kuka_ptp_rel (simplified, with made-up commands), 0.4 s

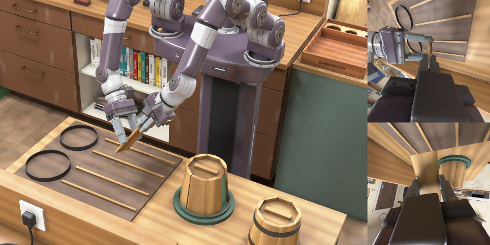R joints 2 32 43 87 102 40 3, 514 -67 981, 39 62 -68, -92 28 -27, 53. L joints -11 49 -4 101 59 38 120, 510 -22 1041, 7 -56 -83, 39 78 -49, 9. Torso joints 814. Base. Camera 1797 761 2149, -72 -36 -59, -47 88 3

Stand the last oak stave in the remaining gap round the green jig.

R: PTP_REL {A1 0.09, A2 -0.33, A3 0.03, A4 0.31, A5 -0.04, A6 -0.01, A7 0.05}
R: GRIP(64.2)
L: PTP_REL {A1 -0.22, A2 -0.32, A3 0.12, A4 0.36, A5 0.27, A6 -0.78, A7 -0.46}
L: GRIP(0.3)
